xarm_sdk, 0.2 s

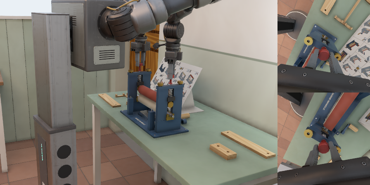R 386 -181 284, 1 1 -100, 79 62 1, 31. L 435 135 285, 0 0 -100, 98 17 0, 31. Base. Camera -540 -1205 582, 57 78 -27, 81 -58 3
right.set_servo_cartesian([385.6, -180.8, 283.6, 179.5, 0.0, 128.0])
right.set_gripper_position(236)
left.set_servo_cartesian([434.7, 134.8, 285.3, -179.7, 0.1, 100.0])
left.set_gripper_position(236)
base.move(0.0, 0.0, 0.0)

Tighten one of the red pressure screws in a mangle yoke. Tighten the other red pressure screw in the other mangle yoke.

right.set_servo_cartesian([385.9, -180.7, 283.6, 179.6, -0.5, 99.0])
right.set_gripper_position(144)
left.set_servo_cartesian([434.5, 135.7, 285.3, -180.0, 0.5, 70.5])
left.set_gripper_position(144)
